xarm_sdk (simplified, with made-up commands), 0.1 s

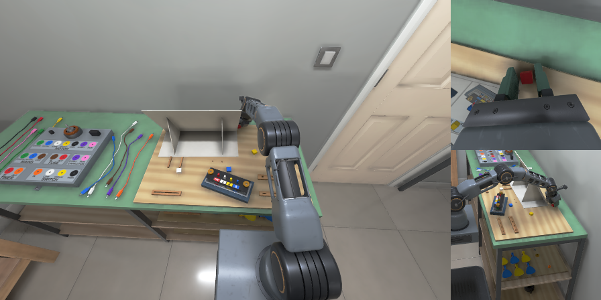R 734 123 36, 37 24 -90, 38 -92 -9, 32. Base. Head 2 50. Camera 17 169 661, 64 2 -77, 4 -100 0
arm.set_servo_cartesian([733.9, 123.3, 36.4, -174.2, -25.6, 20.1])
arm.set_gripper_position(287)
base.move(0.0, 0.0, 0.0)
head.move(2.2, 50.2)

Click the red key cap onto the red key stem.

arm.set_servo_cartesian([734.1, 123.4, 36.7, -174.2, -25.6, 19.6])
arm.set_gripper_position(0)
